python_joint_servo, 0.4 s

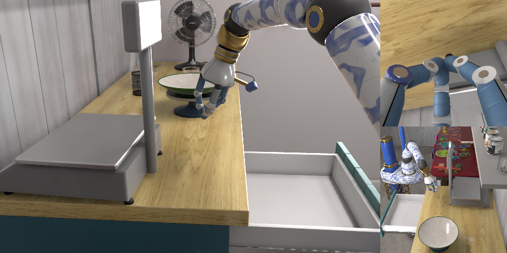R joints 42 41 -4 60 20 69 -109, 556 -382 133, 33 6 -94, 48 85 22, 0, tips 0 -6 147, 7 4 148, -5 0 147. Torso joints 512. Camera 205 489 438, 39 -86 -34, -91 -41 -2
arm.servo_j([0.730, 0.711, -0.068, 1.047, 0.347, 1.199, -1.901])
arm.gripper.move(0.000)
arm.move_thumb(0.000, -0.006, 0.147)
arm.move_index(0.007, 0.004, 0.148)
arm.move_middle(-0.005, 0.000, 0.147)
torso.move(0.512)

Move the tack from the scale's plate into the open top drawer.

arm.servo_j([0.853, 0.858, 0.077, 0.978, 0.499, 1.010, -2.172])
arm.move_thumb(0.000, -0.001, 0.145)
arm.move_index(-0.001, -0.001, 0.144)
arm.move_middle(0.002, -0.001, 0.144)
